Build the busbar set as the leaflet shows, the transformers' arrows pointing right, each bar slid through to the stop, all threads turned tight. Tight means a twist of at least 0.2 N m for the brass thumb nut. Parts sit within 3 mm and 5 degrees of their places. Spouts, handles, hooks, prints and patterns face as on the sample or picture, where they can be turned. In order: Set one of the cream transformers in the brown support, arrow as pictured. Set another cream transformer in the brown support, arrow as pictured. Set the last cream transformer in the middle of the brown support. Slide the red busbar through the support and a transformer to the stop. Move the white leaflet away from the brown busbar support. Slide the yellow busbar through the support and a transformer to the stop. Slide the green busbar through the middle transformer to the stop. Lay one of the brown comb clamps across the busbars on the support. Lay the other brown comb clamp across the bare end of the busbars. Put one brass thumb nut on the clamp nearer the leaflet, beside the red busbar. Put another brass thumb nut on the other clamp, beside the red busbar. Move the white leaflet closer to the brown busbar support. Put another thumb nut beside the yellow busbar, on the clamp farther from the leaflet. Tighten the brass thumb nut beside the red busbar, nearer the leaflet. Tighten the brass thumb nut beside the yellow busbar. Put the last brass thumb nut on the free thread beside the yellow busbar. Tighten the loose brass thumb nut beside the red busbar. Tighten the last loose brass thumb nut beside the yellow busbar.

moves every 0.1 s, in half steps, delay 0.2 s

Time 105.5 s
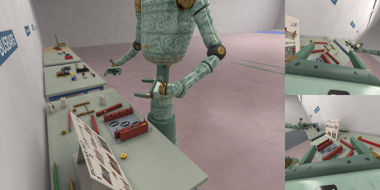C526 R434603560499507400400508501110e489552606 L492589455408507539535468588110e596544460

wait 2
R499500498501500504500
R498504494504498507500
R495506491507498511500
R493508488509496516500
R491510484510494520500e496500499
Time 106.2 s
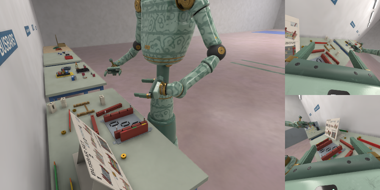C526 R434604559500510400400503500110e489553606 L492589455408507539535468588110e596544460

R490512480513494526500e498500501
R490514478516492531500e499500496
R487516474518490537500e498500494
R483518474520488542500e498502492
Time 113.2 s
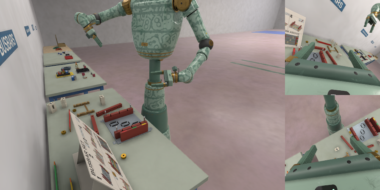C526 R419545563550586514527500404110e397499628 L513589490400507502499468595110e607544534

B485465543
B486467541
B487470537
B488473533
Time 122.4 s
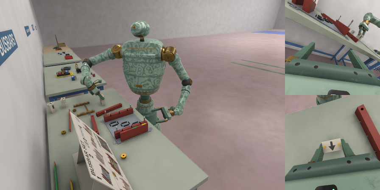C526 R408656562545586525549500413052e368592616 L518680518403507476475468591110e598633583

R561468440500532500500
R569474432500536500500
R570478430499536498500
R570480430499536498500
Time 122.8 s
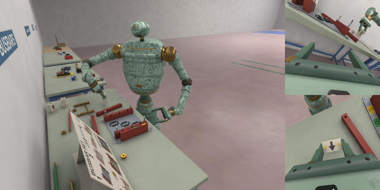C526 R419649551549586516530501405052e370596609 L518680518403507476475468591110e598633583

R570482430498536501500
R570482430498536501500
R570484428500536500500
R570484428500538500500
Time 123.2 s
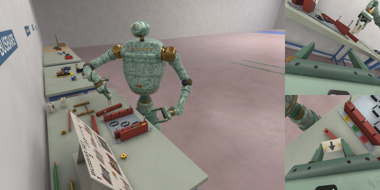C526 R434645535551586502503501400052e376602598 L518680518403507476475468591110e598633583

R570484428498538499500e546528446
R570484428498536499500e552526445
R568484430498536501500e553518442
R568484430498536501500e555512442
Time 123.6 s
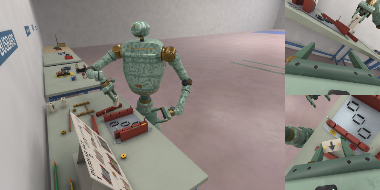C526 R449641519550586488475501403052e386607585 L518680518403508476475468591110e598633583

R568486428498536501500e561508442
R568488428498536501500e567506443
R568492428498536501500e570500444
R568502430498538501500e564486446
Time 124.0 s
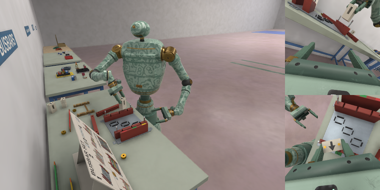C526 R464638503545586475450501413052e399609571 L518680518403507476475468591110e598633583

R566510431498536501500e560472445
R559526435498536501500e559470451
R551540443498534501500e560476461
R535550460498530501500e547486475
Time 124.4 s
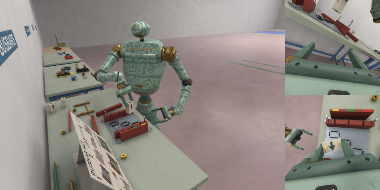C526 R479640487536586464428501430052e413604559 L518680518403507476475468591110e599633583

R519552478498524501500e529494486
R506540490498516501500e515498494
R499526496500510500500e508500498
R498512501e503500497
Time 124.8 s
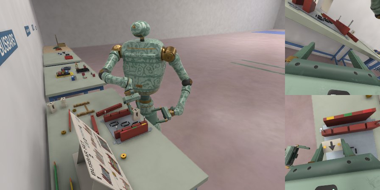C526 R486650479527586456415500447052e421602556 L518680518403507476475468591110e598633583

hold
hold
hold
R500506500
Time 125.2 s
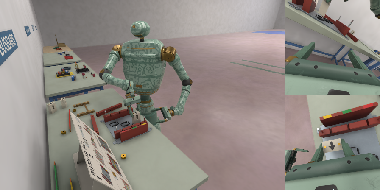C526 R485653479526586456414500450052e421602555 L518680518403507476475468591110e599633583

R500512500
R501512502
R501512502498502501500
R501512502
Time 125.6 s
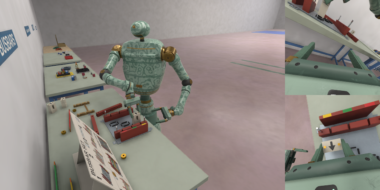C526 R485655479526586456414500449052e422603556 L518680518403507476475468591110e599633583

R500510500
R500510500
R500508500
hold
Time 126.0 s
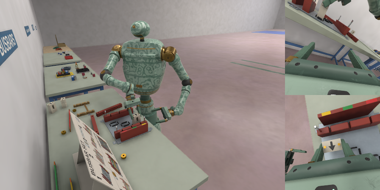C526 R486658479526585455413500450052e422604556 L518680518403507476475468591110e598633583

hold
R500504500501500502514
hold
hold
hold
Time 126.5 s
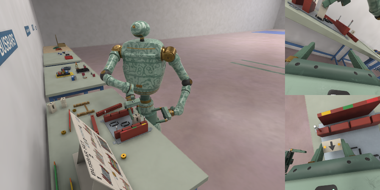C526 R486658479525586455413500450066e423604556 L518680518403507476475468591110e598633583

R498492501
R498482501499500498500
R500464500
R498444501500502500500
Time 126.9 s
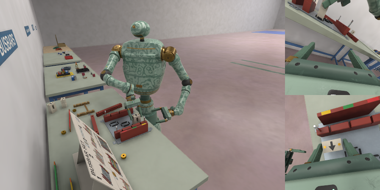C526 R485657479525586455413499450066e422604556 L518680518403507476475468591110e599633583

R481434505498506501500
R454432514498510501500
R427442522500512500489
R409458524499514498500
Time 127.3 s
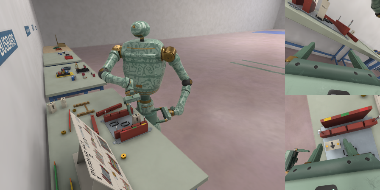C526 R482645480524585453412499453066e415597556 L518680518403507476475468591110e598633583

R400474527499514498500
R396488528500514500500
R396496530500514500500
R396500530500514500500
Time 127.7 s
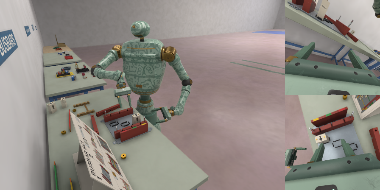C526 R462636485520584450407500462055e397594564 L518680518403507476475468591110e598633583

R394500528500514500500
R396502528498514501500
R398504529498514499500
R396504530499516498500
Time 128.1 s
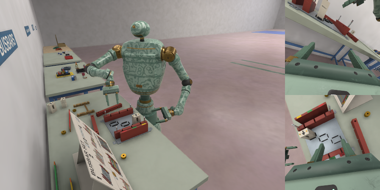C526 R439636492515584448404500472055e383594578 L518680518403507476475468591110e598633583

R396504530500516500500
R396502530498514501500
R396502530498514501500
R396502530500514500500
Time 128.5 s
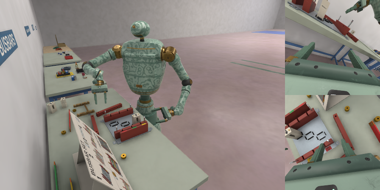C526 R416637499509583445401500484055e374592593 L518680518403507476475468591110e598633583

R396504528500514500500
R396504528498514501500
R396502530498514501500
R398502529498514501500
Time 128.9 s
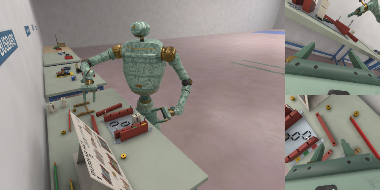C526 R393638505503583444400500494055e369590607 L518680518403507476475468591110e599633583

R396502530498514501500
R396502530498514501500
R396502530498514501500
R396502530499514502500
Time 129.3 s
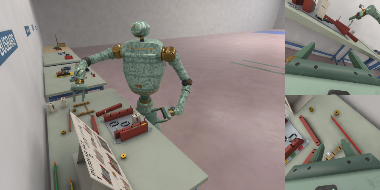C526 R370638512497582442400500505055e366587617 L518680518403507476475468591110e598633583

R396502530499514502500
R396504530498516501500
R396504530498516501500
R396504530500514500500
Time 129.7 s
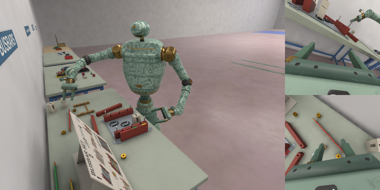C526 R347639519491581442401500516055e366585622 L518680518403507476475468591110e599633583

R398508529498514501500
R400510529499514502500
R408516527499514502500
R425518520498512501500
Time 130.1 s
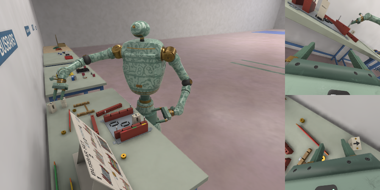C526 R324641526485580442404501527055e366586620 L518680518403507476475468591110e599633583

R448520514501508502500
R471520508501506502500
R488514503
hold
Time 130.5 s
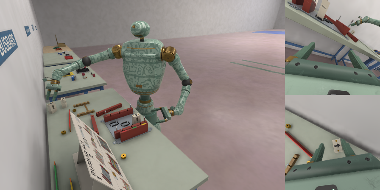C526 R309645530480580443406500534055e367588615 L518680518403508476475468591110e599633583

hold
hold
hold
R500506500
R498516501500498500500
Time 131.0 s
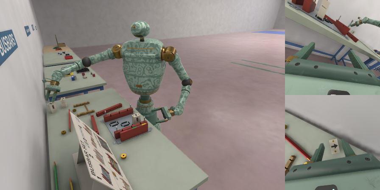C526 R308646531479580443406500535055e367589615 L518680518403507476475468591110e599633583

R498528501500496500500
R498538501500496500500
R500540500
R500536500
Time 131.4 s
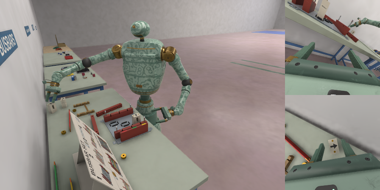C526 R308651531480580443406500533055e368592612 L518680518403507476475468591110e598633583

R500526500500500500500
R500516500
R500506500
hold
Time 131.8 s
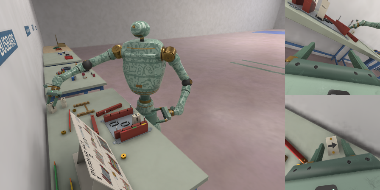C526 R308658530481580443405500532055e370595609 L518680518403507476475468591110e599633583

R501500502
R501500502500500500460
R500498500500500500460
R500498500500500500460
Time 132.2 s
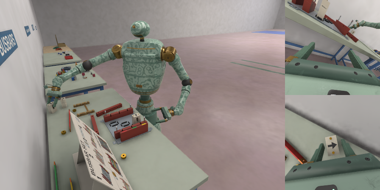C526 R308659531481580443405500532055e370595609 L518680518403507476475468591110e599633583

R500498500500500500490
R500498500500500500490
R500498500500500500490
hold
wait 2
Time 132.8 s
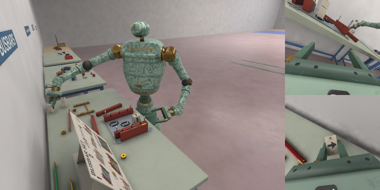C526 R308659530481580443405500532031e370595609 L518680518403507476475468591110e599633583

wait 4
R501496502
hold
hold
hold
R502488499
R500474500
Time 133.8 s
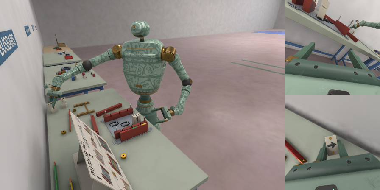C526 R308658531481580443405500532031e370595609 L518680518403507476475468591110e598633583

R499452502500504500500
R501432502500506500500
R502412501500508500500
R508402498500510500500
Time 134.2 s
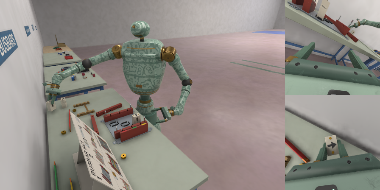C526 R307649531479580444406500535031e368590614 L518680518403507476475468591110e598633583

R532410489500512500500
R561426480500512500500
R583456472500512500500
R594480465499512498500
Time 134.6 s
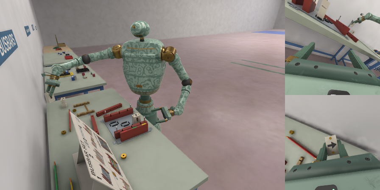C526 R315630528474580446410499543031e365581621 L518680518403507476475468591110e598633583

R600496463499512498500
R602500464499510498500
R602500464500510500500
R602500464500512500500
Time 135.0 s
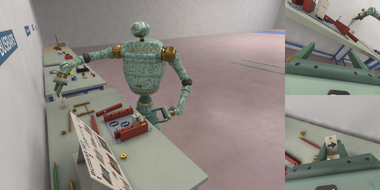C526 R336627520469580448414500551031e365581620 L518680518403507476475468591110e598633583

R600502463499512498500
R600502463499512498500e510508444
R600500465500512500500
R600498465500512500500
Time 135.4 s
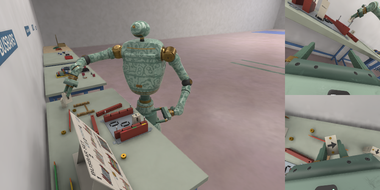C526 R358628512465580451419500559031e367584610 L518680518403507476475468591110e599633583

R602502464500512500500e521492424
R602502464500512500500e523464417
R600500465500512500500e530452411
R601500467500510500500e540458411
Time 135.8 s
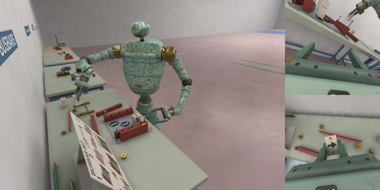C526 R381629504460580455425500566031e371582593 L518680518403507476475468591110e598633583

R599500467502510499500e551472412
R600500465501512498500e560472414
R602500464499512498500e572462413
R603498466500512500500e580456419
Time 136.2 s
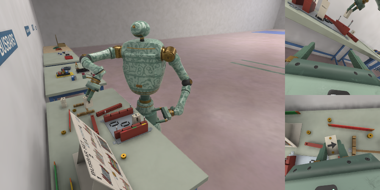C526 R403629496456580459431500573031e382574573 L518680518403507476475468591110e598633583

R601500469500512500500e590458424
R601502467500512500500e600460432
R598508465500510500500e606472441
R595520468500510500500e607492451
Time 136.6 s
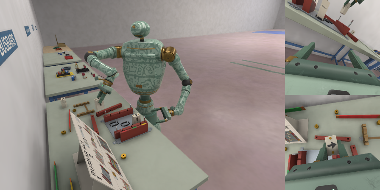C526 R425629488452580464439499579031e402565556 L518680518403507476475468591110e599633583

R578548475499512498500e594520465
R554572484498512499500e578542475
R527578493498508501500e551550489
R508570500500506500500
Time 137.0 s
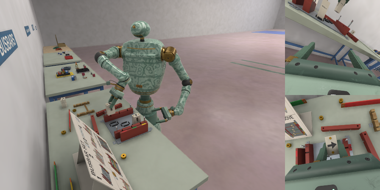C526 R442639481449580468447500585031e423568547 L518680518403507476475468591110e599633583

R501550502499504498500
R499532502500502500500
R499514502500502500500
hold
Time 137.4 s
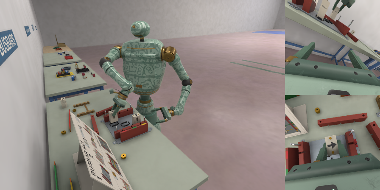C526 R443651481448580470450500586031e428577546 L518680518403508476475468591110e599633583

hold
R500504500
R500510500
R501512502
R501514502
